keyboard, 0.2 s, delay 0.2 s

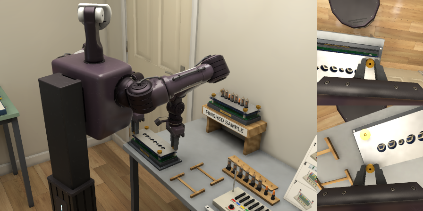R 84 852 1367, 0 100 0, -40 0 92, 21. L -117 853 1516, 0 100 0, -61 0 79, 21. Base. Camera 1741, 0 42 91, 100 -1 0

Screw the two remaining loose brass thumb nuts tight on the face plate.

R> f1 e17 x11 L> f1 e17 x10
